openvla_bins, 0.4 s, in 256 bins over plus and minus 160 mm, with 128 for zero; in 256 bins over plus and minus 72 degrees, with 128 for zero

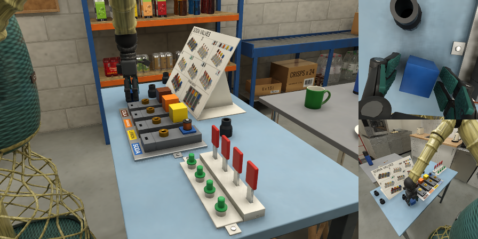R -193 -104 1129, 4 91 42, 11 41 -90, 74. Base. Camera 405, -4 -91 -42

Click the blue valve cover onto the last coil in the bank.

128 128 128 128 128 128 67 128 128 128
